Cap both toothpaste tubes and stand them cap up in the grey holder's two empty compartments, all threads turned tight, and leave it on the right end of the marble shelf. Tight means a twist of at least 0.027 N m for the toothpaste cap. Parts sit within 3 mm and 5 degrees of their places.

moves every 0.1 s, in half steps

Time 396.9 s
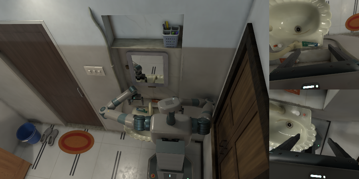C554 R535962495500600500599500488128e613926499 L438961536500600500401500512128e372902483

R502498498 L502498498
R502500498
Re503496496 Le502498500
Re505490493 L500500498e502492498
R501500496e507484487 Le503484496
Re509480483 Le505480495
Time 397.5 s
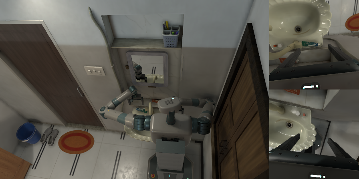C554 R535962495500600500599500488128e614924498 L438962536500600500401500512128e372901482

Re510476480 Le505476495
Re512472480 Le505472495
Re512468478 Le507470495
Re512468478 L503498496e507470495
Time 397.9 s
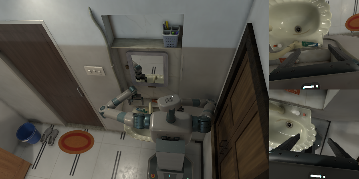C554 R535962495500600500599500488128e615920494 L438962536500600500401500512128e373896481

Re510468478 Le507470495
R500498498e510468481 L503498496e507472495
Re509470483 Le507474497
R505496497e509474485 L503494496e507478497
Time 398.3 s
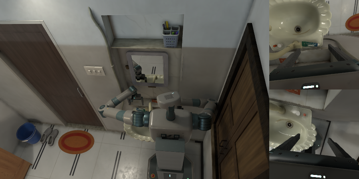C554 R534962495501600499599499488128e616915491 L438962536500600499401501512128e374891480

Re506480489 Le506484499
hold
hold
hold
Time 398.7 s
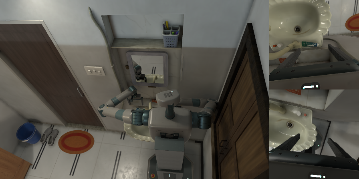C554 R534962496500600499599500489128e617913490 L437962536501600499401501512128e374889479

hold
R515498497 L509494496 B499501499
R507498495 L505494493 B500500500
R505498493 L505494493
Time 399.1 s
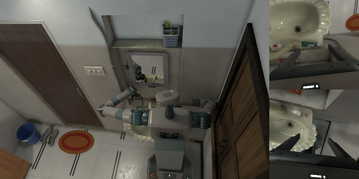C554 R533962496500600499599500489128e617913490 L437962536500600499401501512128e374889480

hold
hold
R507500497500500500500
R507500495 L503496496
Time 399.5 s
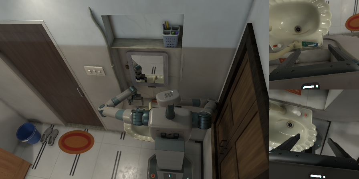C554 R534961495500600500599500489128e617912490 L438962536500600500401500512128e374889479

hold
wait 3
R505498497
hold
hold
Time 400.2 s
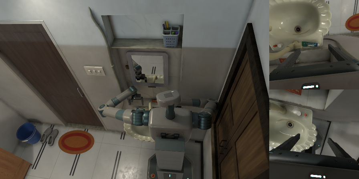C554 R533961495500600500599500489128e616912490 L438962536500600500401500512128e374889479

hold
hold
R503498496
hold
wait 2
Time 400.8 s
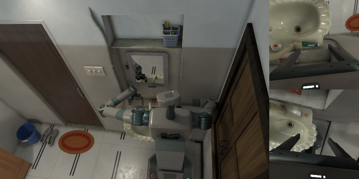C554 R533961495500600500599500489128e616912490 L438962536500600500401500512128e374889479

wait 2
R504498499 L505498497
R508498500 L507498497 B499503499
R510498500 L511498498 B498504499
R510500500 B498504499
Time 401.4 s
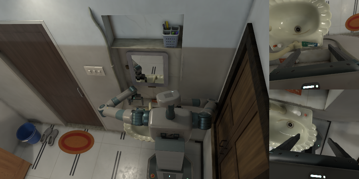C554 R533961495500600500599500489128e616912490 L438962536500600500401500512128e374889480

hold
hold
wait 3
R503498496
hold
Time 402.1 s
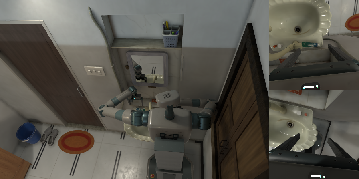C554 R533961495500600500599500489128e616912489 L437962535500600500401500512128e374890480

hold
hold
R504500499
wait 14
R503498496 L503498496
L501498496
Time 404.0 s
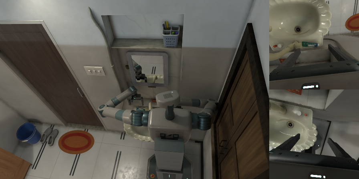C554 R533961495500600500599500489128e616912490 L438962535500600500401500512128e374890480

hold
hold
hold
R502498498 E497500
E480502
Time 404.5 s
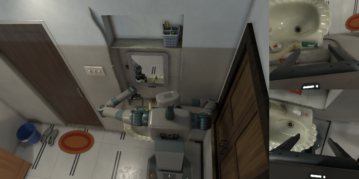C554 R533961495500600500599500489128e616912490 L437962535500600500401500512128e373889480

E453506
E430509
E424509
E442507
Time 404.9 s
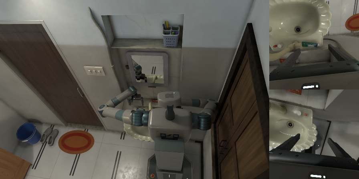C554 R533961495500600500599500489128e616912490 L438962535500600500401500512128e373889480

hold
hold
hold
hold
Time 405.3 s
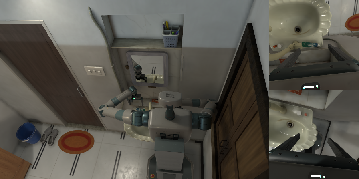C554 R533961495500600500599500489128e616912490 L438962535500600500401500512128e373889480

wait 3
L504498497 B500501500
L508498499 B499503500
L512498500 B499505500
L516498501 B498507500
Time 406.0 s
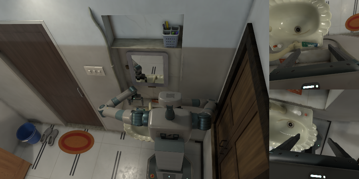C554 R532961495500600500599500488128e614912490 L438962535500600500401500512128e373890480

L522498501 B498509500
L529498502 B497511500
L533496501 B496512500
L535496503 B496514500
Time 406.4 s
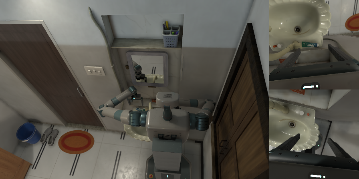C554 R528961494500600500599500489128e610912489 L437962535500600500401500512128e371892481

L539498502 B496515500
L539498504 B496516500
L541500504 B495516500
L541498504 B496516500
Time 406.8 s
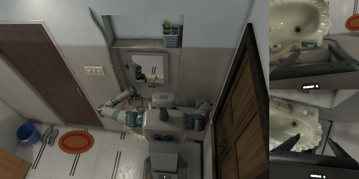C554 R521961493500600500599500489128e604912488 L437962535500600500401500512128e369895484

L543496503 B496516500
L543496503 B496515500
L541498504 B496515500
L536498500 B496514500
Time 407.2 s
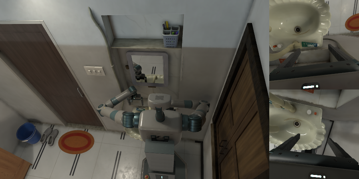C554 R515961492500600500599500489128e597912487 L437962535500600500401500512128e367898487

L535498501 B497513500
L529498502 B497511500
L527498502 B498509500
L523498503 B498507500
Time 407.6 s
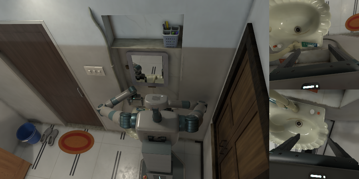C554 R510961492500600500599500489128e592912486 L437962535500600500401500512128e366900489

L516496500 B499505500
L510498498
L506498497
hold
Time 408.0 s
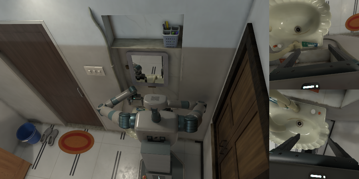C554 R509961492500600500599500489128e591912486 L438962535500600500401500512128e366901489

hold
hold
hold
hold
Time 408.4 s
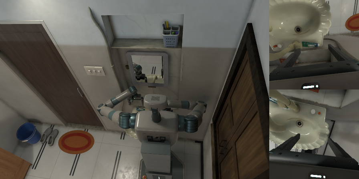C554 R509961492500600500599500489128e591912486 L438962535500600500401500512128e366901489

L504498497
R504498499 B499501499
R508498501 L506498499 B499503499
R510498500 L508498501 B498504499
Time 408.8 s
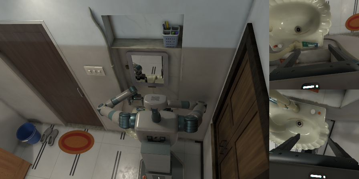C554 R509961492500600500599500488128e591912486 L438962535500600500401500512128e366901490

R510498500 L508498501 B498505499
R511500502500498500500 L510498500500498500500 B497506498
R513498504 L512496500 B497507497
R515498506 L514498502 B496508497
